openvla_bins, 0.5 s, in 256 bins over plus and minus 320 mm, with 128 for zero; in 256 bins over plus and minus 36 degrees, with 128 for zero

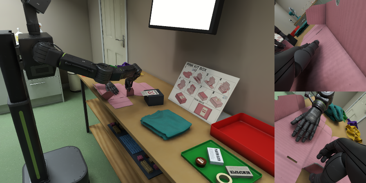R -68 -17 1442, -4 92 38, -38 -37 85, 35, tips 13 16 104, 18 63 105, 4 63 105, -10 64 102, -23 66 92. L -219 30 1565, 13 96 24, -55 -14 83, 26, tips 47 -87 62, 22 -121 81, 4 -130 84, -15 -121 82, -34 -104 70. Base. Camera 1379, 0 -92 -40

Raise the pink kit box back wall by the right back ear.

128 128 128 128 128 128 62 128 130 128 128 125 128 128 125 128 128 125 128 128 125 128 128 128 128 128 128 128 35 128 128 128 128 128 128 128 128 128 128 128 128 128 128 128 128 128 128
